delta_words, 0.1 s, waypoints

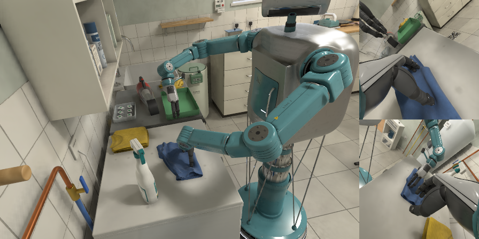R -77 553 943, 0 100 0, 13 0 -99, 36, tips 15 22 124, 21 72 125, 4 73 125. L -30 687 757, 0 100 1, 22 1 -98, 90, tips 15 6 124, 21 -99 125, 4 -99 126. Base. Camera 1555, -6 53 84, 99 10 0

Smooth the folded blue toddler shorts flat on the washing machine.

R left 1 up 1 tipaway 0 close 1t500500500i500500500m500500500 L right 22 down 2 away 9 tipnear 1 cw 1 open 1t500499500i501500500m500500500 B500500500
